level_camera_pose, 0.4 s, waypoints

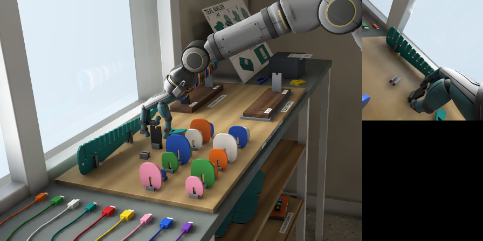R -85 406 1056, -4 100 -8, -90 0 43, 22, tips 13 15 104, 13 63 105, 5 36 62. Base. Camera 457, -2 34 94, 100 6 0
R479602514496600492410500543022t500500500i500500500m500500500 B500500500

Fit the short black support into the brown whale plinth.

R479606514496600492410500544023
